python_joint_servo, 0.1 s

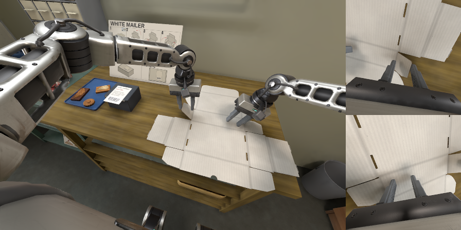R joints 86 30 -108 72 -69 59 -148, 531 -121 23, -1 34 -94, -3 94 34, 40. L joints 92 23 -107 77 -80 69 -126, 516 85 64, 1 -12 -99, -3 99 -12, 40. Torso joints 385. Base. Head 17 48. Camera 114 23 457, 64 19 -74, 29 -96 0
right.servo_j([1.502, 0.527, -1.878, 1.248, -1.211, 1.024, -2.584])
right.gripper.move(0.040)
left.servo_j([1.605, 0.401, -1.859, 1.343, -1.404, 1.210, -2.207])
left.gripper.move(0.040)
torso.move(0.385)
base.move(0.000, 0.000, 0.000)
head.move(0.295, 0.838)

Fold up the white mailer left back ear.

right.servo_j([1.488, 0.525, -1.879, 1.240, -1.207, 1.020, -2.598])
left.servo_j([1.522, 0.512, -1.833, 1.357, -1.386, 1.110, -2.321])
